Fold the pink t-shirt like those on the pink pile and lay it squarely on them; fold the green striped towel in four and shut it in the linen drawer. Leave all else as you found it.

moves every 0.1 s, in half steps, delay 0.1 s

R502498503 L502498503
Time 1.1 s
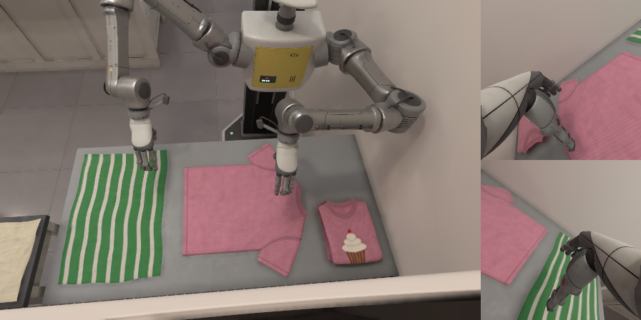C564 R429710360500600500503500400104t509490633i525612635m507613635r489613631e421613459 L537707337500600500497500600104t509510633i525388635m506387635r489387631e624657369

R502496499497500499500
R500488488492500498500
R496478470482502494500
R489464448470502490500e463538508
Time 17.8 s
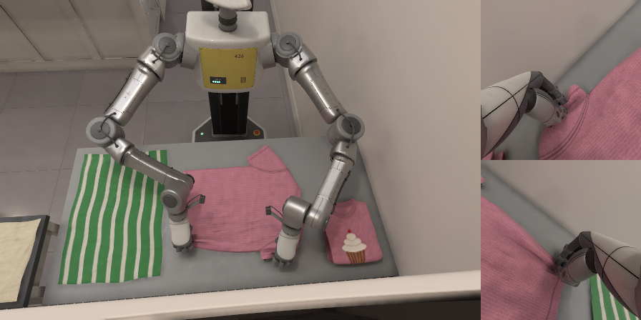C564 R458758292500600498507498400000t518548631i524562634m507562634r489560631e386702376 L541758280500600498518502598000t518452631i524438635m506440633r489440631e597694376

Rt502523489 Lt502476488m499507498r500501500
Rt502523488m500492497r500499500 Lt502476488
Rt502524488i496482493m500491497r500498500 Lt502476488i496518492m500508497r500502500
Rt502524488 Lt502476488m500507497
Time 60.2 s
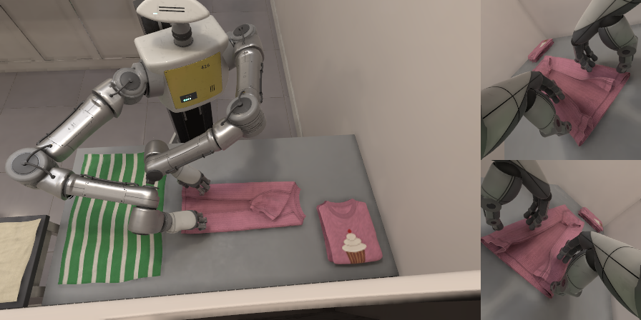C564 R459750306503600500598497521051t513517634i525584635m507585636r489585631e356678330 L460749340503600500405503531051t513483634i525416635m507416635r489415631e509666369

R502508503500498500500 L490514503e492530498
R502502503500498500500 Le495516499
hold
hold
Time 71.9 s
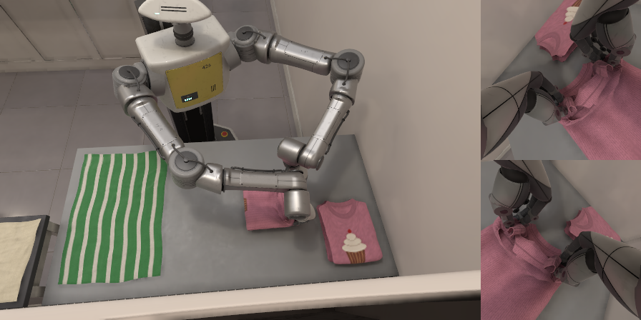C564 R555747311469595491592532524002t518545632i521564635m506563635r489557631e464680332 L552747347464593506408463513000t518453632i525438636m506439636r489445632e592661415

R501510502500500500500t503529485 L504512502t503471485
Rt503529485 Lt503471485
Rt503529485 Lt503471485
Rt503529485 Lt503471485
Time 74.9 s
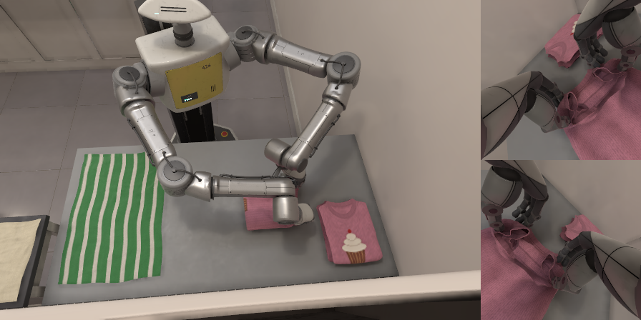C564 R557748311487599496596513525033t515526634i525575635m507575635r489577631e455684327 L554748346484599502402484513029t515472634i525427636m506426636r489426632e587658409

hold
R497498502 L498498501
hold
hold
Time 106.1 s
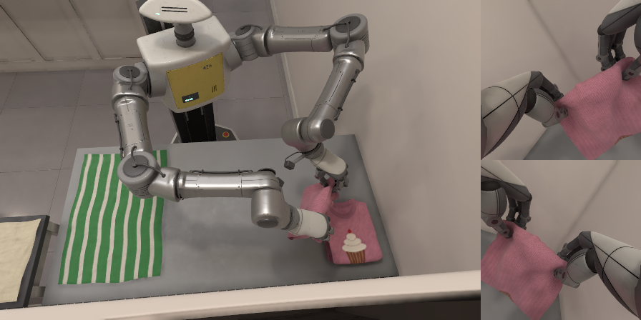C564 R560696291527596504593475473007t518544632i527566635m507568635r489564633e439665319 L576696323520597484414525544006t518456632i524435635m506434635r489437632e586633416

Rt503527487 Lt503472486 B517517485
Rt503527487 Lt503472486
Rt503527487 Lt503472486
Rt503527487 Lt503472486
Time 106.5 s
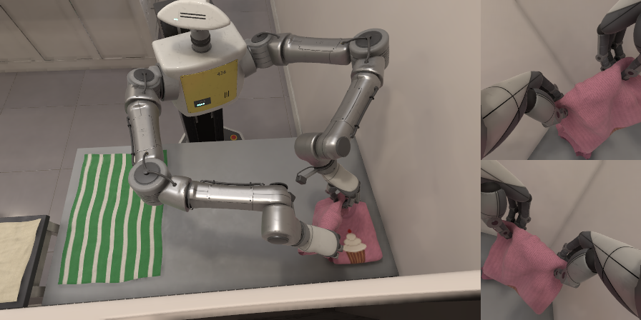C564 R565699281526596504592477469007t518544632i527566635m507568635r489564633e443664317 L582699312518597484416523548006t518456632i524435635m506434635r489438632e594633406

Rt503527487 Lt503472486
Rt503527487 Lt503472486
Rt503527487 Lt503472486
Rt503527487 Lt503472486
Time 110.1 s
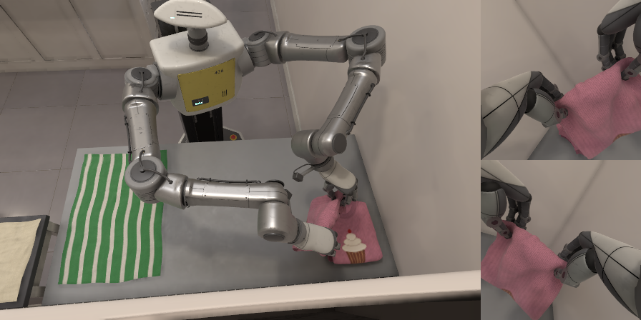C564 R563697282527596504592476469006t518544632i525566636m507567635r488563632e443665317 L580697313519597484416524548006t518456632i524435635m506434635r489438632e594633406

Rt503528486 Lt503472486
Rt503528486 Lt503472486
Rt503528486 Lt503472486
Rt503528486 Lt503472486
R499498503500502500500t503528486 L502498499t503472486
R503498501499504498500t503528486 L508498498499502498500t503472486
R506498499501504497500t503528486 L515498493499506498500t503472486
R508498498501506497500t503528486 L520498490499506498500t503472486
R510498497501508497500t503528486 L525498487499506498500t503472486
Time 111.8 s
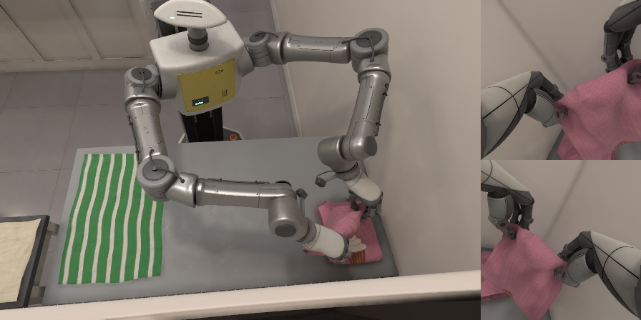C564 R572697278533594498583470452006t518544632i525566636m507567635r488563632e449666318 L598698303520595478426530561006t518456632i524435635m506434635r489438632e599637410

R524500493499518494500t503528486 L543498471496514493500t503472486
R524500493497518495500t503528486 L544498468494514494500t503472486
R525500494497518495500t503528486e536510513 L544500468494514494500t503472486
R524500493498518492500t503528486e533512512 L542498470495514496500t503472486
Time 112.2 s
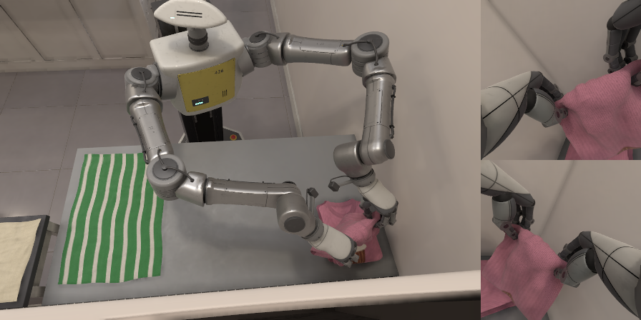C564 R578698276536593493575467443006t518544632i525566636m507567635r488563632e454668320 L607698296521594474434534567006t518456632i524435635m506434635r489438632e601641411

R525500494498518492500t503528486 L540500469495514496500t503472486
R522502494498520492500t503528486 L538500470494514494500t503472486
R523504495497518495500t503528486i497479491 L537504468496514493500t503472486
R523506495497518495500t503528486 L533506470494514494500t503472486
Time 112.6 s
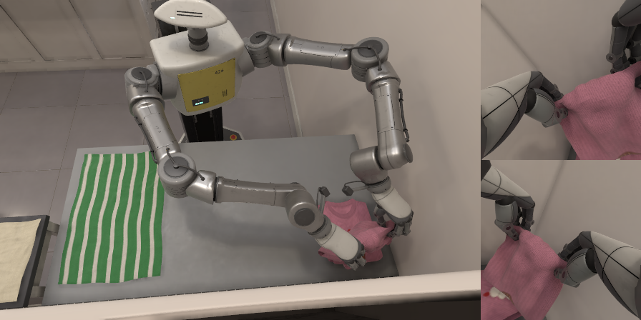C564 R583698274539591487565463434006t518544632i525566636m507567635r488563632e460670322 L616698290521593469442537572006t518456632i524435635m506434635r489438632e602645410

R521508496497518495500t503528486 L532508471495514496500t503472486
R521510499497516495500t503528486r500497499 L530508472495512496500t503472486
R521510499495516496500t503528486 L528508473495512496500t503472486
R517510497495516496500t503528486 L525510475495510496500t503472486
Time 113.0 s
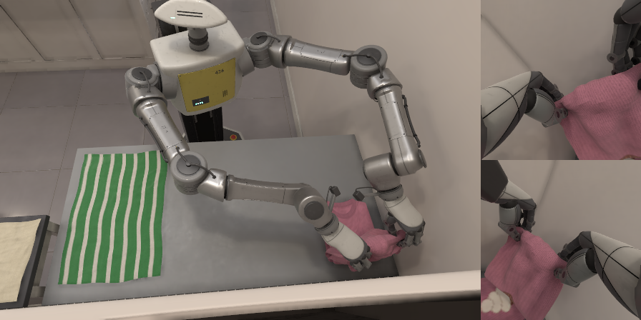C564 R589701273540590481556460428006t518544632i526566636m507567635r488562632e467674326 L623701283521591465449540576006t518456632i524435635m506433635r489438632e603650407

R515508498497514495500t503528486 L522510479495510496500t503472486
R513508499497512495500t503528486 L516510481495510496500t503472486
R512506500495512496500t503528486 L516506483497508495500t503472486
R510506501496510498500t503528486 L512506486498506497500t503472486
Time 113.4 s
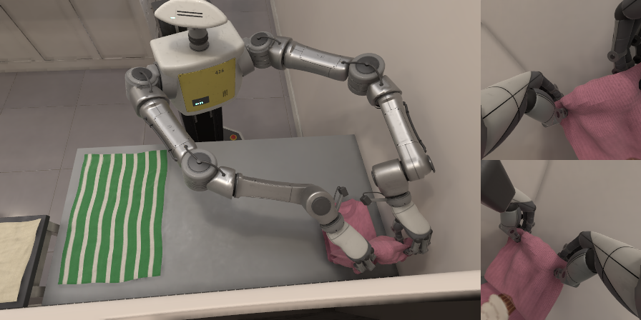C564 R593703272540588475548456424006t518544632i526566636m507567635r488562632e473677330 L628703278520590462456543579006t518456632i524435635m506433635r489438632e603655405

R508504502499508498500t503528486 L509504488496506498500t503472486
R503502501499506498500t503528486 L506504491t503472486
R502502503499506498500t503528486 L506500494497504499500t503472486
R498500501t503528486 L502500499499502498500t503472486
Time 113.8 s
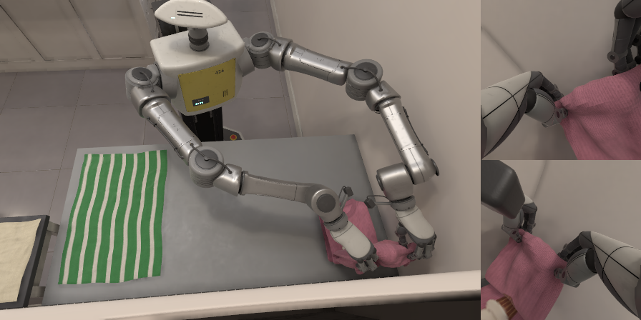C564 R595704271539587472544455422006t518544632i526566636m507567635r488562632e478679333 L631704275520589460459545579006t518456632i524435635m506433635r489438632e603659403

Rt503528486 Lt503472486
Rt503528486 Lt503472486
Rt503528486 Lt503472486
Rt503528486 Lt503472486
Rt503528486 Lt503472486
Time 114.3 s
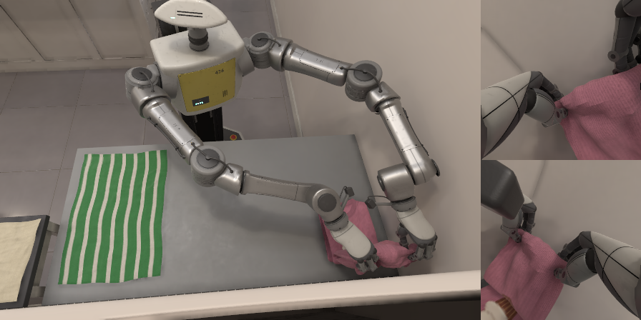C564 R595704271539587471543455422006t518544632i526566636m507567635r488562632e479679334 L631705275520589459460545580006t518456632i524435635m506433635r489438632e603660402

Rt503528486 Lt503472486
Rt503528486 Lt503472486
Rt503528486 Lt503472486
Rt503528486 Lt503472486
Rt503528486 Lt503472486
Rt503528486 Lt503472486
Rt503528486 Lt503472486
Rt503528486 Lt503472486
Rt503528486 Lt503472486
Rt503528486 Lt503472486
Rt503528486 Lt503472486
Rt503528486 Lt503472486
R495498503t503528486 L497498502t503472486
R495504503t503528486 L497504502t503472486
R495510503t503528486 L495508503t503472486
R495514503t503528486 L495512503t503472486
R495514503t503528486 L495514503500502500500t503472486i498520492
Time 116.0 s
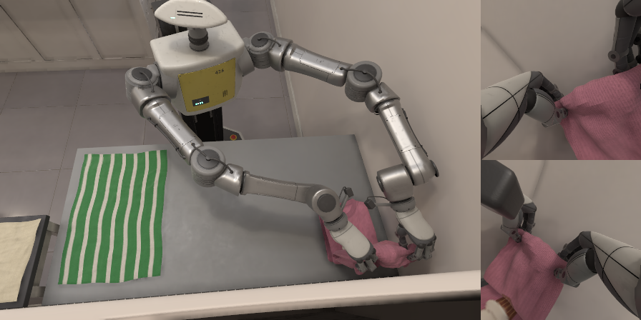C564 R595706271539587471543455422006t518544632i526566636m507567635r488562632e479680334 L631706275520589459460545580006t518456632i524435635m506433635r489438632e603661402

R496514505497502499500t503528486 L495516503t503472486
R496514505t503528486 L497516502t503472486
R496516505500502500500t503528486 L495516503499502498500t503472486
R495516503502502499500t503528486 L496516505t503472486
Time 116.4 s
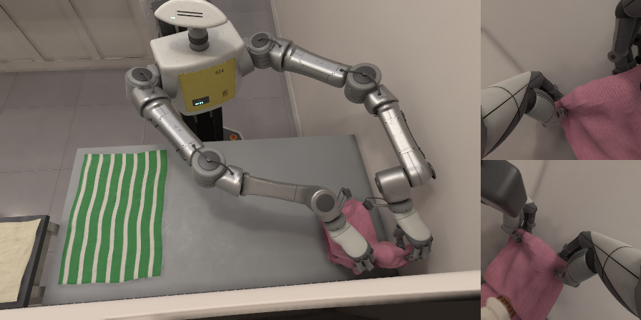C564 R595710271539587470542454422006t518544632i526566636m507567635r488562632e479683334 L631710275520589459461545580006t518456632i524435635m506433635r489438632e603662402

R494516509t503528486 L496516509t503472486
R494514513501502497500t503528486e503508501 L495514515502502499500t503472486
R493514519t503528486 L494512520t503472486
R492512521499504498500t503528486 L494512525499502498500t503472486
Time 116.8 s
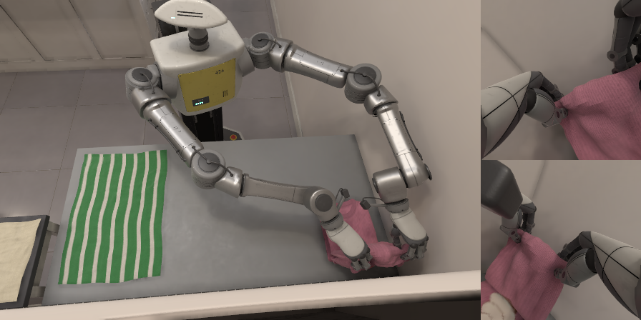C564 R595713273540587470540454421006t518544632i526566636m507567635r488562632e479685334 L631713277520589459462545581006t518456632i524435635m506433635r489438632e604664403

R492514526t503528486 L492512526499502498500t503472486
R493512527502502499500t503528486 L492514526502504499500t503472486
R493514527502502499500t503528486 L493514527502504499500t503472486
R494514525t503528486 L492516526501504497500t503472486e507500512
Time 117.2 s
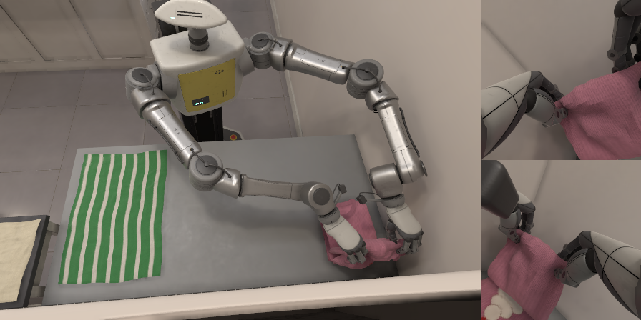C564 R595716278540587470539454420006t518544632i526566636m507567635r488562632e477687333 L630716281519589459464545582006t518456632i524435635m506433635r489438632e606663407

R494514525502502499500t503528486 L493516527t503472486
R494512525502504499500t503528486 L492514526502504499500t503472486
R491514524t503528486 L492514526503504498500t503472486
R494514525502502499500t503528486 L494514525503504498500t503472486
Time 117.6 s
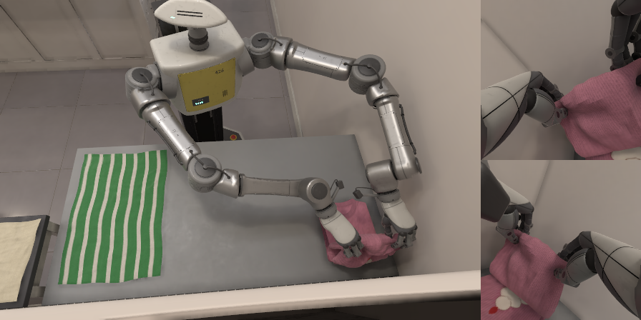C564 R594720282539587469537455419006t518544632i526566636m507567635r488562632e476689332 L630720286519589459467545583006t518456632i524435635m506433635r489438632e609662411

R493512523502502499500t503528486 L493514523502504499500t503472486
R495510522503502501500t503528486 L493512523502504499500t503472486
R495510522t503528486 L495510522502504499500t503472486
R495510519502502499500t503528486 L494510520502504499500t503472486
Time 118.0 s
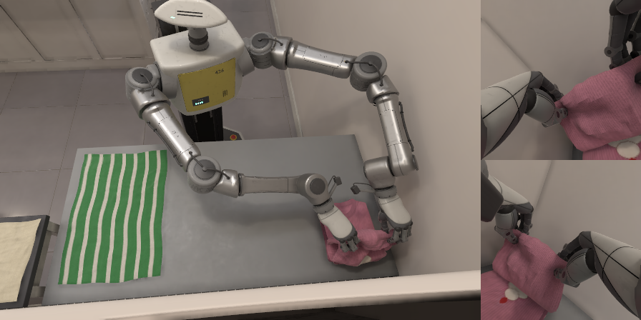C564 R594723287539587470536456418006t518544632i526566636m507567635r488562632e475691332 L629723291519589460469545584005t518456632i524435635m506433635r489438632e611663415

R494508518t503528486 L495508519t503472486
R495506515500502500500t503528486 L493506516502502499500t503472486
R496502509500502500500t503528486 L495502510t503472486
R496498505t503528486 Lt503472486
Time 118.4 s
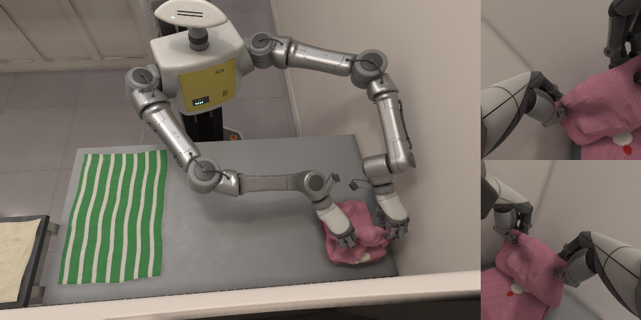C564 R593725290539587470535456417006t518544632i526566636m507567635r488562632e475693332 L629725294519590460471544585006t518456632i524435635m506433635r489438632e612663418

Rt503528486 Lt503472486
Rt503528486 Lt503472486
Rt503528486 Lt503472486
Rt503528486 Lt503472486
Rt503528486 L495498503t503472486
R496496500t503528486 Lt503472486
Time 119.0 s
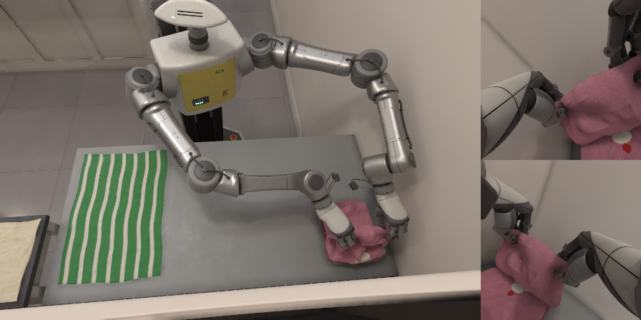C564 R593725290539587470535456417006t518544632i526566636m507567635r488562632e475693332 L629725294519590460471544585006t518456632i524435635m506433635r489438632e612663418

Rt503528486 Lt503472486
Rt503528486 Lt503472486
R497496502t503528486 Lt503472486
Rt503528486 Lt503472486
R496500505t503528486e504496502 L495500508t503472486
R496504509500502500500t503528486 L496504512t503472486
R497506514t503528486 L495508515499502498500t503472486
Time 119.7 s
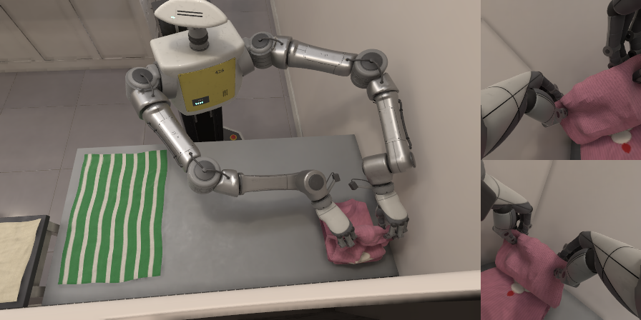C564 R593725290539587470535456417006t518544632i526566636m507567635r488562632e474693332 L629725294519590460471544585006t518456632i524435635m506433635r489438632e612663419

R497508518498502501500t503528486 L496508516t503472486
R495510519498502501500t503528486 L495510519499502498500t503472486
R496512521t503528486 L495512522t503472486
R495514522500504500500t503528486 L495516522t503472486
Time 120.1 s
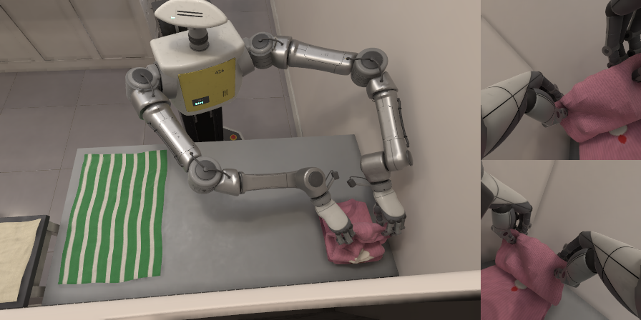C564 R593727293538587469534456417006t518544632i526566636m507567635r488562632e475694332 L629727297519589460472544585006t518456632i524435635m506433635r489438632e613664421

R496516524t503528486 L496516524499502498500t503472486
R497518525498504501500t503528486 L496516524t503472486
R496518524t503528486 L495520526499502498500t503472486
R496518524497502499500t503528486 L494520525t503472486
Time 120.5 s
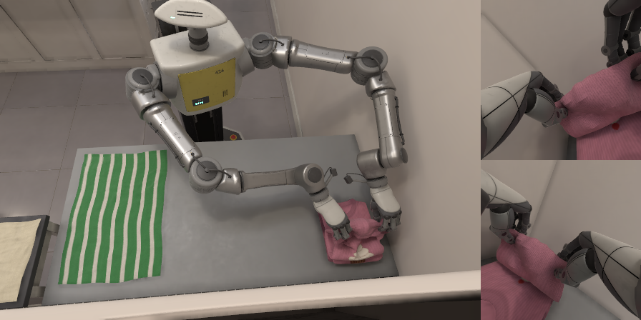C564 R593731297537587468532455417006t518544632i526566636m507567635r488562632e476697334 L628731302519589459473545585006t518456632i524435635m506433635r489438632e615666426

R496518524t503528486 L497520525499502498500t503472486
R496520524t503528486 L495520522t503472486
R494522525500502500500t503528486 L496522524t503472486
R496522524t503528486e508512509 L496520524499502498500t503472486
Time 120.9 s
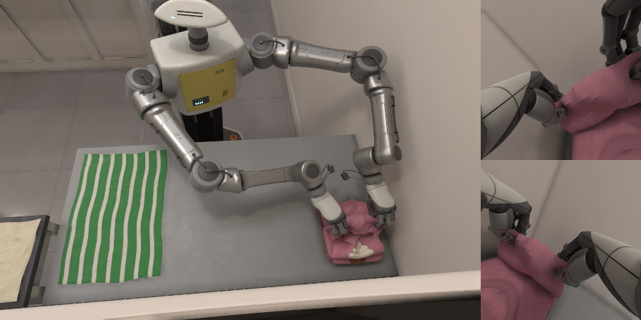C564 R592735302537587466531454417006t518544632i526566636m507567635r488562632e476700335 L628735306520589458475546585006t518456632i524435635m506433635r489438632e617669430

R495520522500502500500t503528486e508510509 L496520524t503472486
R495518519499502498500t503528486e505512509 L495520522500504500500t503472486
R495518519t503528486 L494518518t503472486
R494518518t503528486 L496518516500502500500t503472486
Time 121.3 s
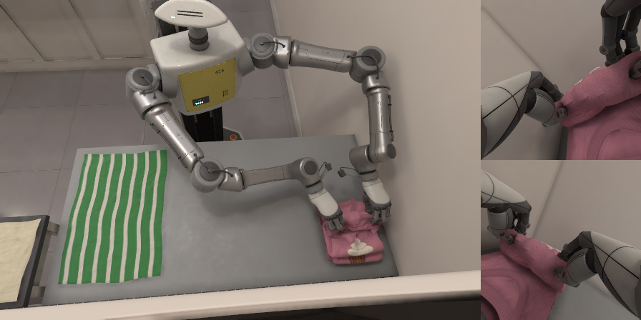C564 R592740306537586466530454417006t518544632i526566636m507567635r488562632e476703336 L628740310519588457476546585006t518456632i524435635m506433635r489438632e618672434

R495516515t503528486 L496516516t503472486
R495514515498502501500t503528486 L495514515499502498500t503472486
R497512514t503528486 L496514512t503472486
R496508509t503528486 L498508508t503472486
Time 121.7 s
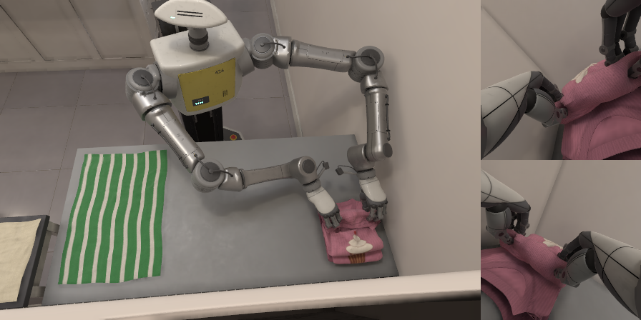C564 R592743309537586465530453417006t518544632i526566636m507567635r488562632e477705337 L627744314519588457477547586006t518456632i524435635m506433635r489438632e619675437

Rt503528486 L498504504t503472486
Rt503528486 Lt503472486
Rt503528486 Lt503472486
Rt503528486 Lt503472486
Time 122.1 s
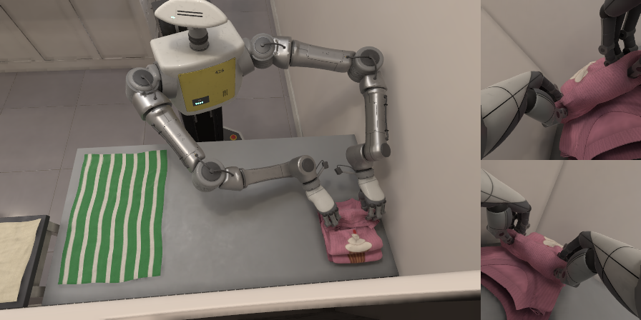C564 R591745310536586464530453417006t518544632i526566636m507567635r488562632e477706337 L627745314519588457478547586006t518456632i524435635m506433635r489438632e619676437

Rt503528486 Lt503472486
Rt503528486 Lt503472486
Rt503528486 Lt503472486
Rt503528486 Lt503472486
Rt503528486 Lt503472486
Rt503528486 Lt503472486
Rt503528486 Lt503472486
Rt502524489i496481493m499490496 Lt502476489i498517493m500509496
R497496502503500501500t502520491i497483494m499491496 L497496502501500502500t502479491i499515494
R498494501t501518493i497485495m500492497r500498499 L498494501504502502500t501482493i499514495m500508497r500502499
R498494501504500502500t500508497i498490497m500494498r500500499 L498494501504502502500t500491497i499509497m500505498r500500499
R498494501504502502500t499495501i499499499m500499500r500505499 L498494501504502502500t499505501i499500500m500500499r500495499
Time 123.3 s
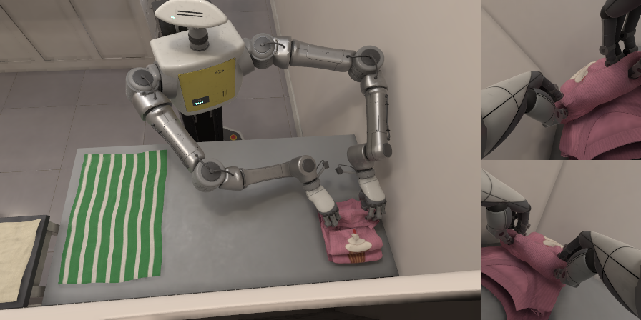C564 R592744310536587466530454416007t517543633i525566636m507567635r488562632e477706337 L627745314518589458478545586007t517457633i525435635m507433635r489438632e619675437

R496494500504502502500t498491501i500502499m500501500r500507500 L497496502504500502500t498509501i500497500m500498500r500494499
R496494500504502502500t499492501 L498496501505500501500t499508501m500499500
R497494499t499491500i500505500m500504499r500506500 L497496499t499509500i500494500m499496500r500495500
R498494501504500502500t499495500i500502500m500502499r500502500 L497494499504502502500t499505500i500496500m499499500r500498500
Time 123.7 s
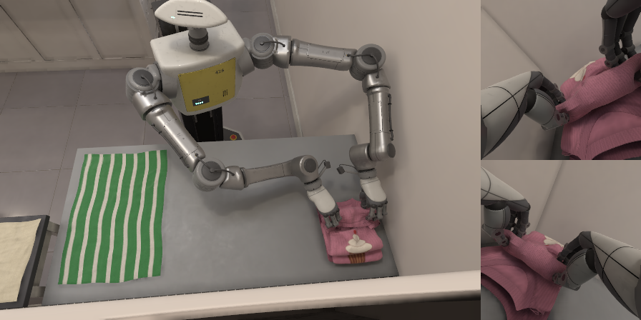C564 R591744310534588468530458415019t516533634i525568635m507568636r488569632e477705337 L627744314516590461477542588019t516467634i525433635m507432635r489432631e619672435

R498494501504500502500t499494500i500504500m500505500r500504500 L496494500504502502500t499504500i500495500m500496500r500495500
R498494501504502502500t500499500m500503500 L497494502504502502500t500501500i500498500m500498500r500497500
R497496499504502502500t500497500i500506500m500505500r500506500 L497496502504500502500t500503500i500496500m500495500r500495500
R497496499504502502500t500499500i500503500m500502500r500503500 L497496502504500502500t500501500i500498500m500497500
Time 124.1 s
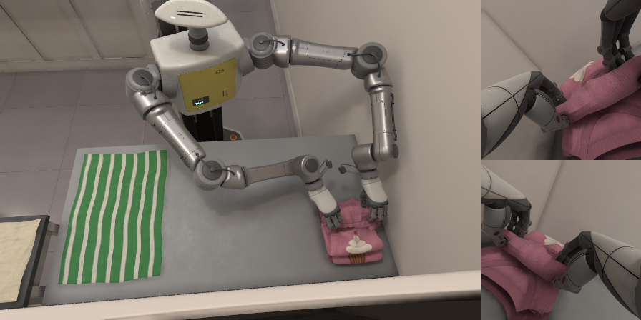C564 R592743310532590470530460413029t515527634i525572635m507573635r488573632e478704338 L627744314514592463478540589028t515472634i525428635m506428635r489427631e618668433

R497494502504500502500t499496500i500505500m500505500r500505500 L496496500505502501500t499504500i500495500m500495500r500495500
R497494502504500502500t500498500i500502500m500503500r500502500 Lt500502500i500498500m500498500r500498500
R498494501504500502500t499495500i500505500m500505500r500505500 L498494501503500501500t499505500i500495500m500496500r500496500
R498494501503502501500t500498500i500502500m500502500r500502500 L497496502504500502500t500502500i500498500m500498500r500499500
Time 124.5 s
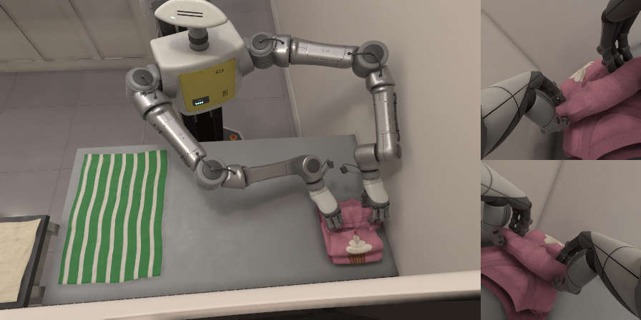C564 R591743310530591472530463412037t514524634i525577635m507578635r488578632e479703338 L627743314513593465478537590036t514475634i525423635m506423635r489422631e617665431

R498494501504502502500t499495500i500505500m500504500r500505500 L496494500504502502500t499505500i500495500m500495500r500496500e485466472
Rt499493500i500507500m500507500r500507500 Lt499507500i500493500m500493500r500493500e487474475
L496496500503500501500t499507500i500493500m500493500r500492500
hold
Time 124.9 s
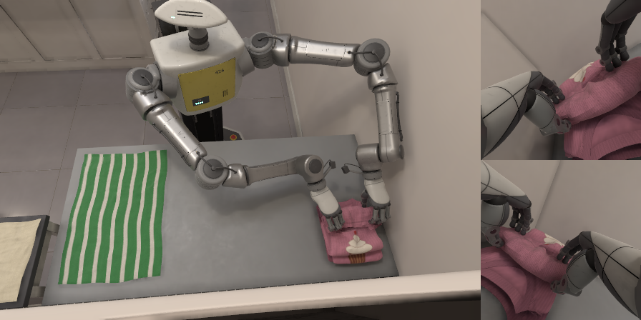C564 R591742310528592474530466411050t513518634i525584635m507584635r488585632e479702338 L627743314511594467478535591049t513482634i525416635m506416635r489416631e615660428

L497496502
Rt500499500
L495498503
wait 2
R498496497503500501500t500498500i500502500m500502500r500502500 L493498497500498500500t500502500i500498500m500498500r500499500e498506489
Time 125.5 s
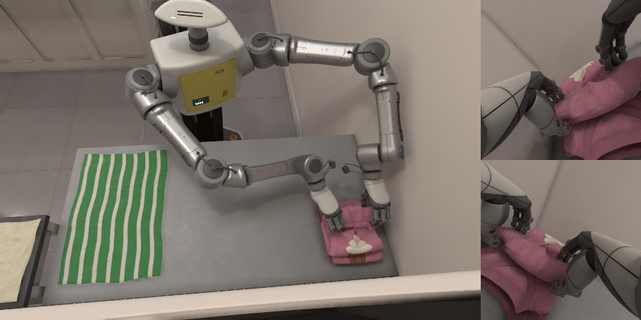C564 R591742310529592474530465411055t513515634i525586635m507587635r488587632e480702338 L627743314511594468478534591054t513484634i525414635m506414635r489413631e615658427

R499496494503498501500 L492496491503496501500t500501500i500499500m500499500r500500501e495504484
R498494492504498502500t499496500i500504500m500504500r500504500 L493496488504496502500t499504500i500497500m500497500r500497500e491498473
R497494490504498502500t500499500i500501500m500501500r501501500 L493496488504496502500t500501500i500499500m500499500r500499500e487490471
R497494490505498501500t499496500i500504500m500504500r501504500 L491496489504496502500t499504499i500496500m500496500r500496500e488492472
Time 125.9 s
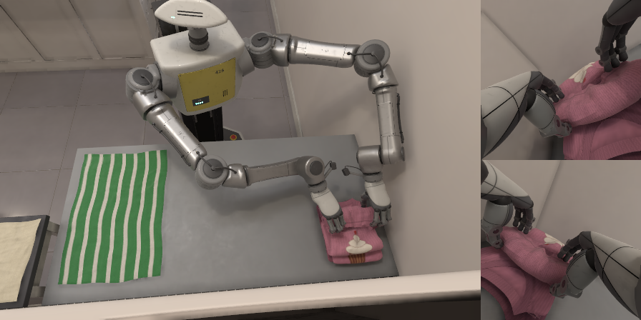C564 R592742309527593476532468411061t512512634i525589635m507590635r488590632e479702338 L627743312511595470475532592059t512487634i525412635m506411635r489411631e614658426

R497496490505500501500t500499500i500502500m500501500r500501500 L491496489505496501500t500501499i500498500m500499500r500499500e487494471
R498496492505500501500t499496499i500505500m500504500r500505500 L491498489505496501500t499504500i500496500m500496500r500496500
R497496495507498503500t500498499i500501500m500502500r500502500 L491496489505496501500t500501500i500499500m500499500r500499500
R496496493507498503500t499495500i500504500m500505500r500505500 L491498494507496503500t499504500i500496500m500496500r500496500
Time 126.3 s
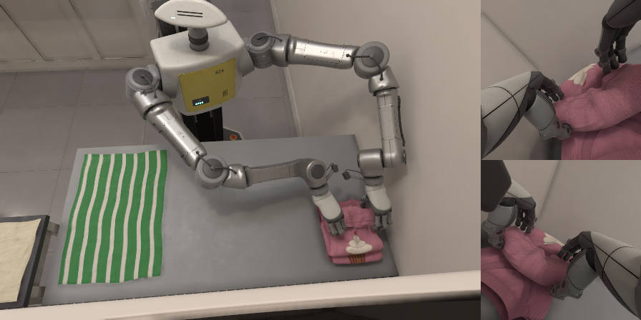C564 R592742307526594480533472410067t512509634i525593635m507593635r489594632e480701338 L626742310510596474472528592066t512490634i525408635m506408635r488408631e612656421

R496496493507498503500t500499500i500501500m500501500r500500499 L491496494507496503500t500501500i500499500m500499500r500499500
R497496495507498503500t499497500i500504500m500503500r500503500 L492498495507496503500t499504500i500496500m500496500r500496500
R496498498507498503500t500499500i500501500m500501500r500501500 L493498497508496502500t500501500i500499500m500499500r500499500
R496500498509498504500t499496500i500504500m500504500r500505500 L493502497511496503500t499504500i500496500m500496500r500496500
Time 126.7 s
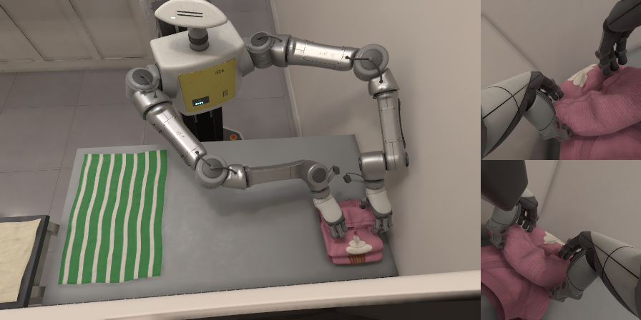C564 R591742306524596485535477409074t511506634i525596635m507596635r489596631e480699338 L626742308509597479469523592072t511493634i525405635m507405635r488405632e611656418

R495504499512500504500t500499500i500501500m499501500r500501500e508488505 L493504497511496503500t500501500i500499500m500499500r500499500
R495506499512500504500t500497500i500503500m499503500r500503500 L493506497511496503500t499504500i500496500m500496500r500496500
R493508497512498504500t500499500i500501500m500501500r500501500 L495508499512498504500t500501500i500499500m500498500r500498500
R495508499509498504500t500498500i500502500m500502500r500502500 L495508499510498505500t500503500i500497500m500497500r500497500
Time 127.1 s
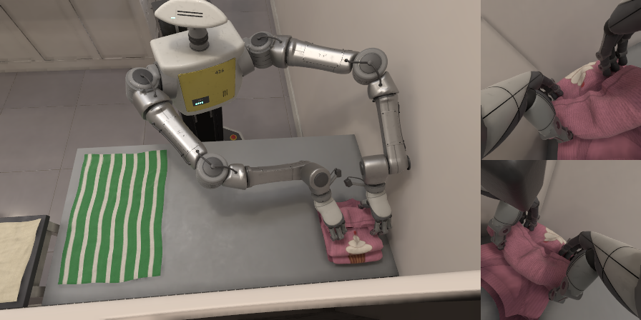C564 R591743305521597493536486408079t511503634i525599635m506599635r489599631e480697338 L625744308507599487466514593078t511496634i525402635m507402635r488401632e610658416

R495508499508500502500 L495508499509498504500m500498500
R494504501505500501500t500499500 L494506501
R493504504t500499500m500501500 L494502506
R493502511 L496500512
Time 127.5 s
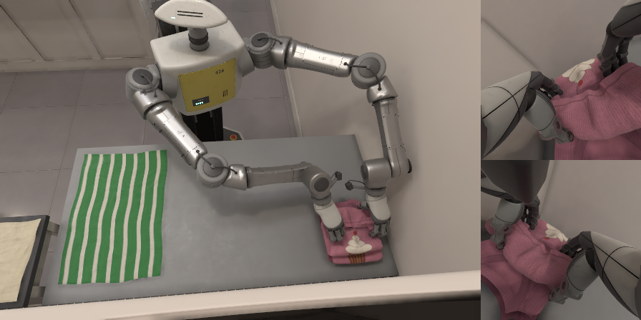C564 R590745305520598499537491407082t511502634i525600635m506600635r489601631e481698338 L624746307504600493465508593082t511498634i525400635m507400635r488400632e609661414

R493500516 L496500516
R494500518 L495500519
R495500519 L496500521
R495498519 L495498522
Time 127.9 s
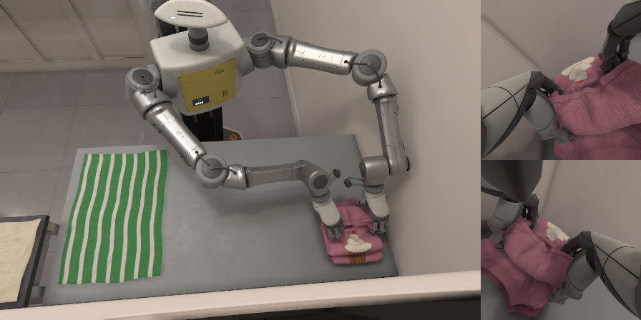C564 R590746308520598498537491407083t511502634i525600635m506601635r489601631e480698337 L624746310505600492465509593082t511498634i525400635m507400635r488400632e610659416

R495496519 L496498521
R495498519 L494496520e501494506
R493498519 L494496520e501494506
R493498519 L494496520e501494506
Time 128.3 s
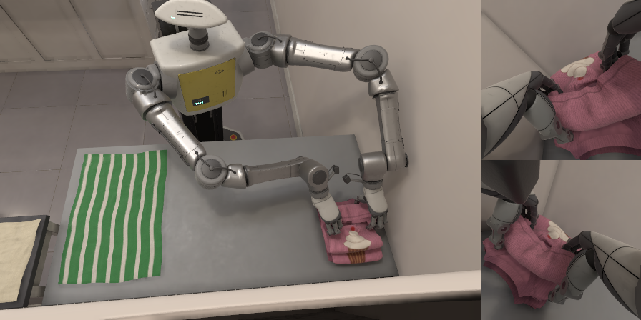C564 R589746312520598498536491407083t511502634i525600635m506601635r489601631e479699337 L624746314505600492465509593082t511498634i525400635m507400635r488400632e611657418

R494498520 L495498522
R496498521 L494496520
R496498521 L495496522
R495496519 L495498522
